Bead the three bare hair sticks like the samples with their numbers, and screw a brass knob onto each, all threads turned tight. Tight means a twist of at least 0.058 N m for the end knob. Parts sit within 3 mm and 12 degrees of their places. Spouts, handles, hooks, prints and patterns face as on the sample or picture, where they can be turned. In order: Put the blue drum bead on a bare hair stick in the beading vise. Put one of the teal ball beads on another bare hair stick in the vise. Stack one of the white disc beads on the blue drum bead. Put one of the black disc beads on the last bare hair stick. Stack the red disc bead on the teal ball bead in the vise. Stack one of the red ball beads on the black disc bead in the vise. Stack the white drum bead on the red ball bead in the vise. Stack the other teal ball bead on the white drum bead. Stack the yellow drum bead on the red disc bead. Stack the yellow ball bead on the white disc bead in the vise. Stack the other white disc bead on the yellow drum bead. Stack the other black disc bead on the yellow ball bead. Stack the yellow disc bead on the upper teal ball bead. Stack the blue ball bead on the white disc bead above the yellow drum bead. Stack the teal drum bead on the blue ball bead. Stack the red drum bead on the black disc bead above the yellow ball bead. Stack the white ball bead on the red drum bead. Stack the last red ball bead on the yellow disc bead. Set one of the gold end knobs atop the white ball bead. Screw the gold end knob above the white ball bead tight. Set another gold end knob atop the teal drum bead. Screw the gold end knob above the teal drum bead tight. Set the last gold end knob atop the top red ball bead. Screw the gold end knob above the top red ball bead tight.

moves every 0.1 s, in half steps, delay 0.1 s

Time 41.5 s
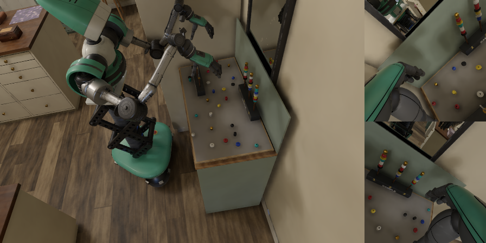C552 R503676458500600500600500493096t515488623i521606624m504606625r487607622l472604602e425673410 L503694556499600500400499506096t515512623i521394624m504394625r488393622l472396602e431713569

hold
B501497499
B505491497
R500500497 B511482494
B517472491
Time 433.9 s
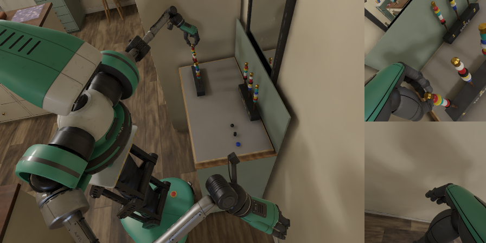C552 R531676299500600500597500476096t515488623i521606624m504606625r487607622l472604602e435654265 L487708561499600500403499524008t515465623i524441625m506442625r490458556l478458551e424660497

hold
Lt500486495m500507497r500499499
Lt500493498i499504499m500503499r500499500
L500498497500492500500t501500500i500499500m500501500r500501500
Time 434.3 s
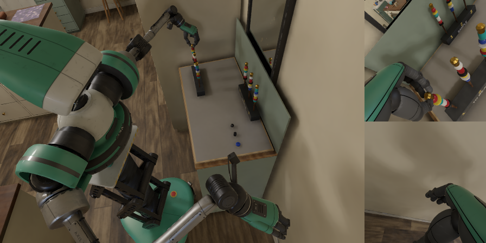C552 R531676299500600500597500476096t515488623i521606624m504606625r487607622l472604602e435654265 L487708561499600500403499525008t514465623i524441625m506442625r490457556l478458551e426659498

L500500497502466501500t500501500m500499500r500501500
L497500497502438501500t500501500i500498500m500498500e424556485
L497498497500422500500t500501500i500498500m500497500
L498498496498410499500t501502500i500498500
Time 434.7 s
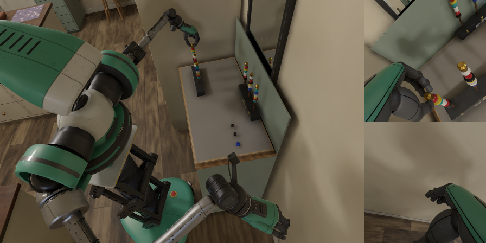C552 R531676299500600500597500476096t515488623i521606624m504606625r487607622l472604602e435654265 L487707561498600500400498495013t514467624i524439626m506439626r490458556l478458551e417665496

L500500497500398500500t501501500m500500499
L501500498500394500500
L504500498501392498500
L503500500501390498500m500501499
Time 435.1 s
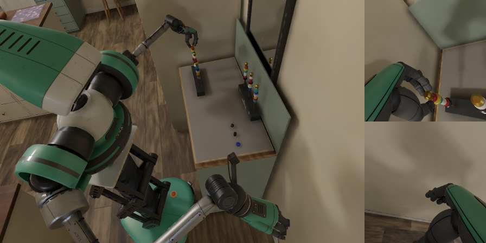C552 R531676299500600500597500476096t515488623i521606624m504606625r487607622l472604602e435654265 L486707560498600500430498429016t515468624i524437626m506438625r490458556l478458551e406673491

L503498500500388500500
L503498500500388500500
L504500501500388500500e578476514
L504500501499386502500
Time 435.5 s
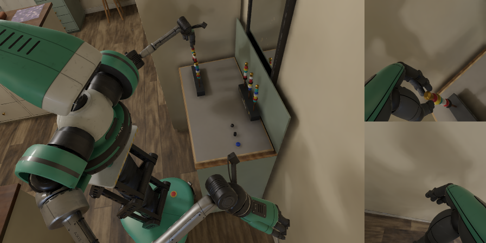C552 R531676299500600500597500476096t515488623i521606624m504606625r487607622l472604602e435654265 L487708560500600500503500400015t515468624i524437626m506438624r490458556l478458551e413674491

L502498501499390502500m500501501
L499494502500412503500e585450507
L497494500500438503500
L497496500499454502500e551460500
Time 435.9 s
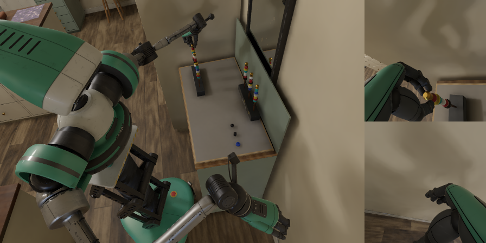C552 R531676299500600500597500476096t515488623i521606624m504606625r487607622l472604602e435654265 L488708560499600500567501426016t515468624i524437626m506438626r490458556l478458551e432666494

L500498500498458499500
L499498502500458500500e553462491
L499498502500468500500i500499500m500498500r500500502l500501501
hold
